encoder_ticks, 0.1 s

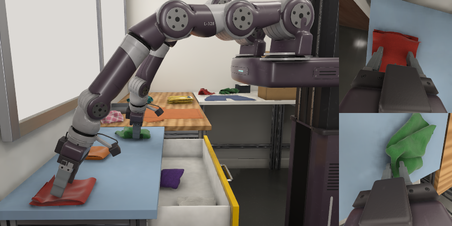R joints -16 60 41 50 -44 38 54, 523 -156 828, 12 -41 -91, -5 -91 40, 22. L joints 15 93 -14 63 -155 -16 143, 651 324 825, 41 -1 -91, 1 -100 1, 66. Torso joints 813. Base. Camera 376 994 1136, 1 -98 -19, -100 -1 -1
1868,2734,2511,2612,1546,2475,2667,22,2222,3109,1889,2761,281,1867,3672,66,813,0,0,2048

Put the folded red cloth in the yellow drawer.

1865,2696,2528,2634,1544,2461,2678,22,2222,3109,1889,2762,282,1868,3671,66,813,0,0,2048
